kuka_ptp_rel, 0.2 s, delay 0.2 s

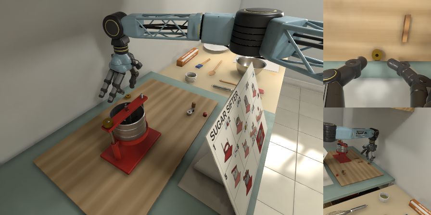R joints 44 93 88 57 -91 87 -70, 906 -250 76, 0 0 -100, 11 99 0, 40, tips 0 -33 176, 30 125 157, 0 31 178, -30 123 158. Torso joints 562. Camera 432 248 510, 38 -67 -64, -87 -50 1

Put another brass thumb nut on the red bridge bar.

PTP_REL {A1 -0.02, A2 1.10, A3 0.17, A4 -0.27, A5 -0.81, A6 -0.59, A7 0.12}
GRIP(40.2)
SET_torso({t1 0.9})
